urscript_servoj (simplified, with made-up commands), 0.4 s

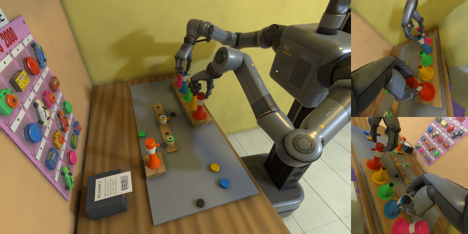R joints 12 67 3 124 81 -77 -3, 518 -287 164, 1 1 -100, 76 64 1, 33, tips 16 22 124, 26 71 125, 6 72 125, -13 41 60. L joints 54 37 -47 124 53 -81 32, 489 -54 165, 1 -1 -100, -64 77 -1, 40, tips 16 -19 123, 26 -75 124, 6 -75 125, -13 -42 59. Torso joints 622. Base. Camera 702 616 626, -10 -75 -65, -99 16 -3
right: servoj([0.2080, 1.1679, 0.0502, 2.1711, 1.4073, -1.3375, -0.0474])
right: rq_move(168)
right: set_thumb([0.016, 0.022, 0.124])
right: set_index([0.026, 0.071, 0.125])
right: set_middle([0.006, 0.072, 0.125])
right: set_ring([-0.013, 0.041, 0.060])
left: servoj([0.9381, 0.6468, -0.8240, 2.1673, 0.9250, -1.4215, 0.5664])
left: rq_move(149)
left: set_thumb([0.016, -0.019, 0.123])
left: set_index([0.026, -0.075, 0.124])
left: set_middle([0.006, -0.075, 0.125])
left: set_ring([-0.013, -0.042, 0.059])
set_torso([0.622])
set_base([0.000, 0.000, 0.0000])

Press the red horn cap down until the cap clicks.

right: servoj([0.2099, 1.1696, 0.0528, 2.1732, 1.4103, -1.3408, -0.0443])
right: rq_move(166)
right: set_thumb([0.017, 0.022, 0.124])
right: set_index([0.026, 0.072, 0.125])
right: set_ring([-0.013, 0.040, 0.066])
left: servoj([0.9653, 0.6393, -0.8059, 2.1572, 0.9510, -1.4414, 0.5680])
left: rq_move(144)
left: set_thumb([0.016, -0.018, 0.123])
left: set_middle([0.006, -0.076, 0.125])
left: set_ring([-0.013, -0.040, 0.066])
set_base([0.000, 0.000, 0.0002])
